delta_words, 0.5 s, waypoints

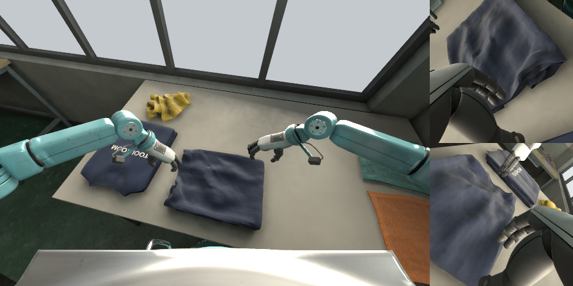R 177 529 305, -1 100 1, -97 -1 23, 57, tips 15 11 124, 21 83 125, 4 83 125. L -193 559 285, -26 97 2, -96 -26 6, 58, tips 15 -10 124, 21 -83 126, 4 -83 125. Base. Head 0 55. Camera 1382, 0 82 57, 100 0 0

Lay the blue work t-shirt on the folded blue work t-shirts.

R right 0t500500501i500500500 L left 1 up 13 near 3 ccw 3 tipright 3 close 1t500500500i501499500m500499500 B500500500 E501499
